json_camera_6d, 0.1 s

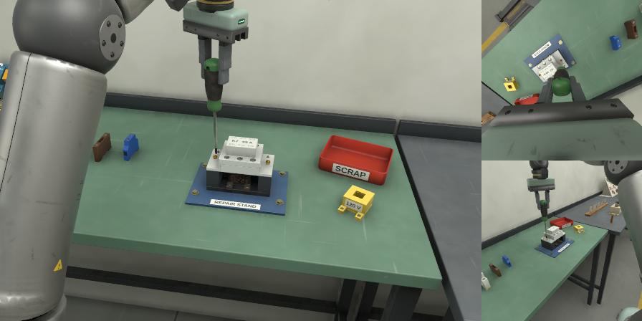R -48 -160 787, -4 84 54, -80 -35 49, 31. Camera 535, 4 -84 -54
{"arm": {"position": [-0.048, -0.160, 0.787], "rotation": [-0.600, 0.413, -0.685, -0.799, -0.348, 0.491], "gripper": 0.031}}

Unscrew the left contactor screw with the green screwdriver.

{"arm": {"position": [-0.047, -0.160, 0.788], "rotation": [-0.916, 0.188, -0.355, -0.400, -0.505, 0.765], "gripper": 0.022}}
